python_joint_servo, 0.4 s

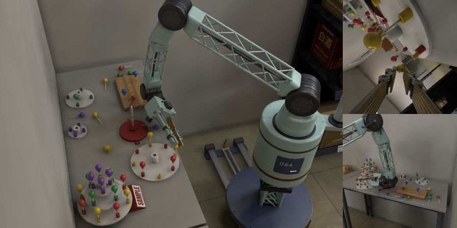R joints 101 58 112 51 91 -37, 193 -531 90, 88 47 -10, -40 60 -69, 23. Torso joints 50. Base. Camera 1372 -430 1397, -72 -7 -69, -11 99 0
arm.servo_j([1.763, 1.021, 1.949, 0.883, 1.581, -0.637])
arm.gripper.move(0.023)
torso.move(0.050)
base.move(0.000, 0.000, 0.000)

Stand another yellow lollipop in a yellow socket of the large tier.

arm.gripper.move(0.034)
